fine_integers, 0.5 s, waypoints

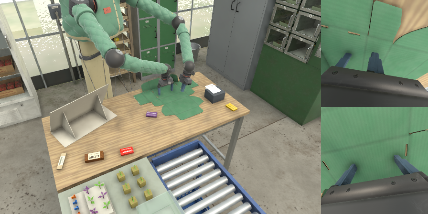R 672 -46 15, 0 0 -100, -49 -87 0, 109. L 801 4 45, -12 -21 -97, 86 -50 0, 0. Base. Camera 1423 -1439 1135, -39 67 -63, 87 50 0
67222,-4604,1476,30394,-7921,48,10924,80082,410,4485,26049,14959,-3091,0,0,0,0

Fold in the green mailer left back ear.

67055,-4705,77,30402,-7818,-37,11000,81048,2346,7685,26184,15063,-2713,47,-5,2,-1
